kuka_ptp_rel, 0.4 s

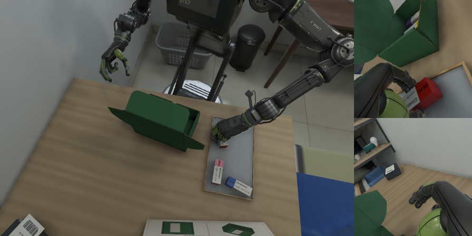R joints -10 25 -7 138 9 -56 90, 439 -164 182, 55 69 -47, 78 -63 -1, 57, tips 15 11 124, 23 82 126, 6 83 125, -10 41 66, -22 39 60. L joints 16 74 -44 109 85 -28 -41, 407 299 29, 21 1 -98, -55 83 -11, 27, tips 15 -24 124, 23 -66 125, 6 -66 125, -9 -40 60, -21 -40 54. Torso joints 434. Base. Camera 778 271 798, -41 -20 -89, -48 88 2

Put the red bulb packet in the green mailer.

R: GRIP(56.6)
L: PTP_REL {A1 6.30, A2 4.41, A3 4.45, A4 8.73, A5 0.13, A6 -9.34, A7 8.97}
L: GRIP(12.0)
L: SET_ring({ring_x 0.1, ring_y -0.9, ring_z -1.6})
L: SET_little({little_x -0.3, little_y -0.8, little_z -1.1})
